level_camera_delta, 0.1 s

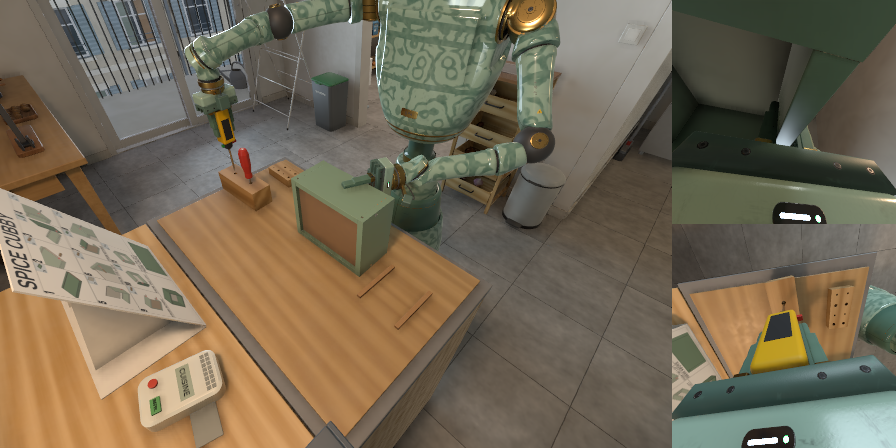R -344 463 918, 1 100 1, 65 -1 76, 42. L 26 502 669, -93 0 -36, 0 -100 0, 16. Base. Camera 704, 0 68 73, 100 1 0

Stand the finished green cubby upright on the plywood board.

R501498500500500500490 L501499499500499501484 B500500500
